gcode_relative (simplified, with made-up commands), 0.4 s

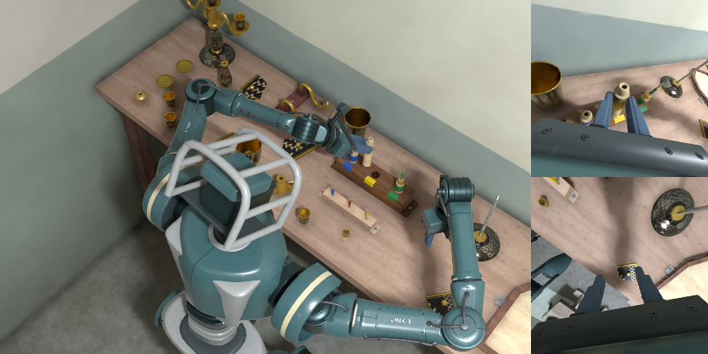R 432 -309 1082, 0 0 -100, 83 -56 1, 49. L 555 17 1056, 68 -48 -55, -50 -86 13, 22. Base. Camera -473 -605 2559, 41 41 -81, 68 -73 -2

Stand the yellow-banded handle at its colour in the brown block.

T2 G91 G1 X3.6 Y-21.7 Z-21.6 A3.7 B-5.5 C-2.2 S0.4
